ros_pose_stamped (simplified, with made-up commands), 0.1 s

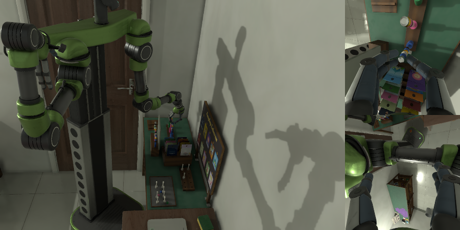R 188 -404 1703, -23 36 -90, 56 -71 -42, 126, tips 0 -75 146, 12 74 147, -12 74 147. L 138 607 890, -19 -17 -97, 73 64 -26, 18, tips 0 18 146, 12 -17 146, -12 -16 147. Base. Camera 1021 -940 2165, -42 71 -56, 83 55 9
right_pose: {position: {x: 0.1883, y: -0.4039, z: 1.7030}, orientation: {x: -0.923, y: -0.317, z: 0.049, w: 0.213}}
right_gripper: {position: 0.1261}
right_thumb: {thumb_x: 0.0000, thumb_y: -0.0748, thumb_z: 0.1456}
right_index: {index_x: 0.0115, index_y: 0.0736, index_z: 0.1467}
right_middle: {middle_x: -0.0115, middle_y: 0.0736, middle_z: 0.1467}
left_pose: {position: {x: 0.1378, y: 0.6074, z: 0.8899}, orientation: {x: -0.409, y: -0.903, z: 0.117, w: 0.054}}
left_gripper: {position: 0.0176}
left_thumb: {thumb_x: 0.0000, thumb_y: 0.0181, thumb_z: 0.1456}
left_index: {index_x: 0.0115, index_y: -0.0167, index_z: 0.1465}
left_middle: {middle_x: -0.0115, middle_y: -0.0165, middle_z: 0.1467}
base: {forward: 0.0000, left: 0.0000, turn_left: 0.000}

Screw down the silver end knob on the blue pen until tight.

right_pose: {position: {x: 0.1883, y: -0.4038, z: 1.7030}, orientation: {x: -0.923, y: -0.317, z: 0.049, w: 0.214}}
left_pose: {position: {x: 0.1381, y: 0.6094, z: 0.8898}, orientation: {x: -0.212, y: -0.969, z: 0.121, w: 0.028}}
left_gripper: {position: 0.0178}
left_thumb: {thumb_x: 0.0000, thumb_y: 0.0175, thumb_z: 0.1457}
left_index: {index_x: 0.0115, index_y: -0.0165, index_z: 0.1464}
left_middle: {middle_x: -0.0115, middle_y: -0.0159, middle_z: 0.1467}
